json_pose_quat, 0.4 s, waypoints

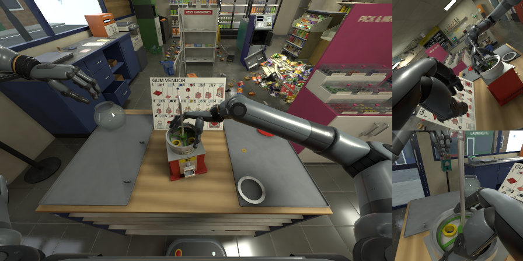R 461 49 211, -44 52 -73, 63 76 16, 96, tips 17 -15 121, 27 89 127, 6 117 122, -20 123 112. L 522 363 337, 8 -40 -91, -19 89 -41, 23, tips 17 -27 124, 25 -66 124, 6 -67 124, -13 -40 66. Base. Head 0 46. Camera 131 0 580, 70 0 -72, 0 -100 0
{"right": {"position": [0.461, 0.049, 0.211], "rotation": [0.313, -0.286, -0.885, -0.191], "gripper": 0.096, "thumb": [0.017, -0.015, 0.121], "index": [0.027, 0.089, 0.127], "middle": [0.006, 0.117, 0.122], "ring": [-0.020, 0.123, 0.112]}, "left": {"position": [0.522, 0.363, 0.337], "rotation": [0.020, -0.100, 0.973, -0.207], "gripper": 0.023, "thumb": [0.017, -0.027, 0.124], "index": [0.025, -0.066, 0.124], "middle": [0.006, -0.067, 0.124], "ring": [-0.013, -0.040, 0.066]}, "base": [0.000, 0.000, 0.000], "head": [0.000, 0.802]}

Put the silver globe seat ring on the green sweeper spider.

{"right": {"position": [0.461, 0.049, 0.205], "rotation": [0.311, -0.285, -0.886, -0.193], "gripper": 0.086, "thumb": [0.012, 0.000, 0.123], "middle": [0.006, 0.099, 0.125], "ring": [-0.017, 0.105, 0.119]}, "left": {"position": [0.522, 0.362, 0.338], "rotation": [0.023, -0.099, 0.973, -0.207], "gripper": 0.024, "thumb": [0.017, -0.026, 0.123], "index": [0.026, -0.067, 0.124]}, "head": [0.009, 0.799]}
